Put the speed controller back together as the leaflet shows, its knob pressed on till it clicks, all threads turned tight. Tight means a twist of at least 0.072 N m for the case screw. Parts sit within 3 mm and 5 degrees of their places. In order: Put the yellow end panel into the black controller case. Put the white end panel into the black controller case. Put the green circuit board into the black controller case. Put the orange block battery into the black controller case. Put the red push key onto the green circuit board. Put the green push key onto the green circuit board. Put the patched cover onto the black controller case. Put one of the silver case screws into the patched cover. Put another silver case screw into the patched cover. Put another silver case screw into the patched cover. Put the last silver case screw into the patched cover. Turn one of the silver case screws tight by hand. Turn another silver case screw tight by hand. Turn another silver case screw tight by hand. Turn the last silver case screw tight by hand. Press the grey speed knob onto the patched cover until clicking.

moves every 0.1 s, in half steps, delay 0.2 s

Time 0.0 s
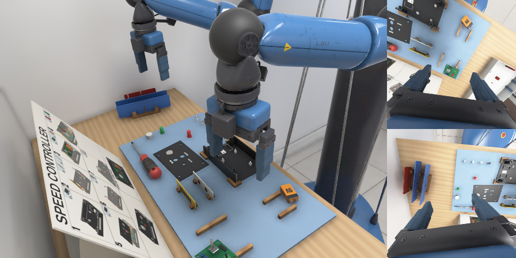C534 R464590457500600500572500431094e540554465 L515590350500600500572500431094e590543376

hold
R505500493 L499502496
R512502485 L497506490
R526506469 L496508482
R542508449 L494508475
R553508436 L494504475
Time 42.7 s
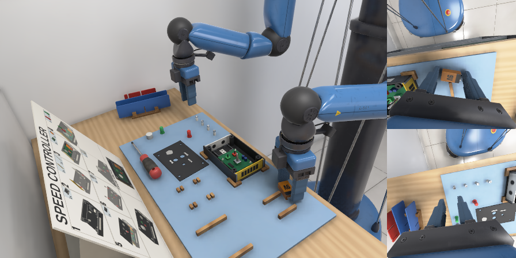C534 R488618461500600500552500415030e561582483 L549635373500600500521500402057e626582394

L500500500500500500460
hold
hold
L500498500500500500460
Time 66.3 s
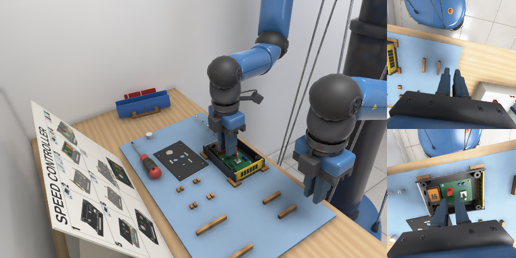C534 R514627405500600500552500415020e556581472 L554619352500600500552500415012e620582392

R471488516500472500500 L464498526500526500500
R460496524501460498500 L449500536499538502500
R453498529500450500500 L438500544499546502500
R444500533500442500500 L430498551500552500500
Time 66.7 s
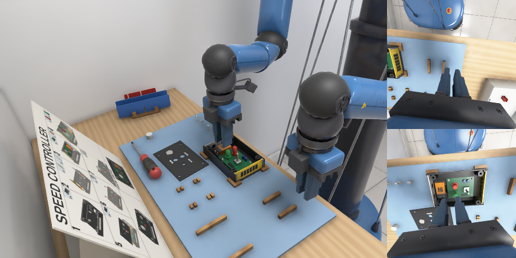C534 R510621407500600500563500422020e555581471 L549618355500600500541500409012e617582391

R439500538500436500500 L423498556500558500500
R435500540500432500500 L417500558500562500500
R433500541501430503500 L413500560502564501500
R433500541501430503500 L413498560502564501500
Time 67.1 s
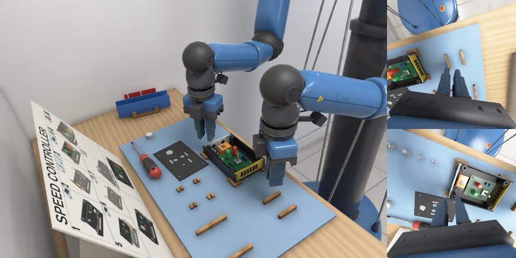C534 R498621414501600500590499456020e551580471 L534618367500600500503500400012e608581389

R434498539500430500500 L416498560500562500500
R436500539500432500500 L422498558500560500500
R442500537501438503500 L426500554502556501500
R449502532501446503500 L434502547502548501500
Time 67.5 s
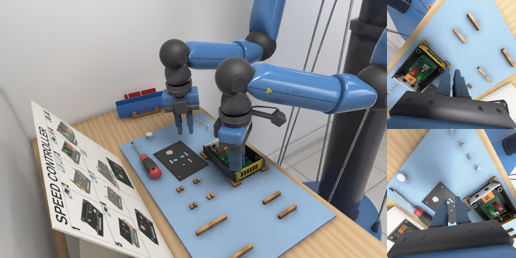C534 R484621423501600500600499508020e546579471 L515619380501600500455500410012e592578389

R457508525502454501500 L445510539501540503500
R469520520500464500500 L460526528501532503500
R479530514500476500500 L474538520502522501500
R489538508 L486546509500510500500
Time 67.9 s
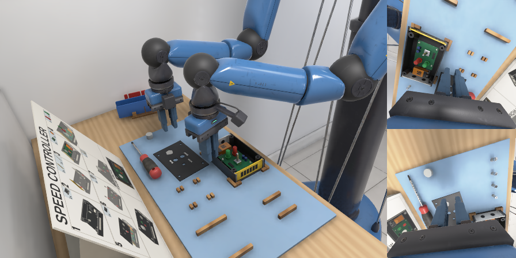C534 R472622431500600500587500548020e540578470 L501620391501600500425500434012e579572392

R496536503501496503500 L496546503
R500528500 L500534500
R503518499 L500522500501500503500
R502508501
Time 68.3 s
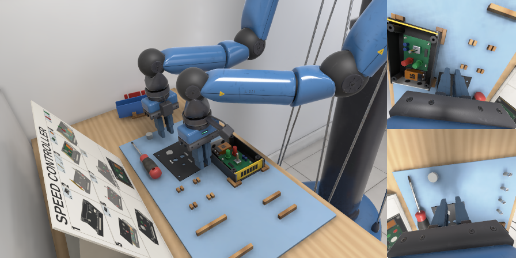C534 R469630433500600500581500558020e539577471 L497629394501600500419501442012e576571393

hold
hold
L502500501
hold
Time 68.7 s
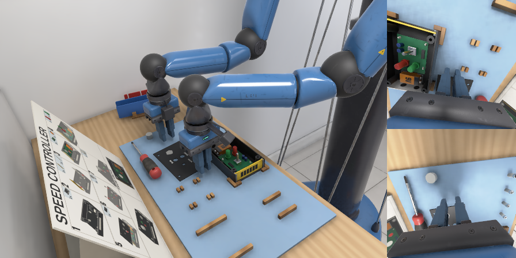C534 R469632433500600500581500558020e539578471 L497632394500600500419500442012e577571393

hold
hold
R500500500500500500492
hold
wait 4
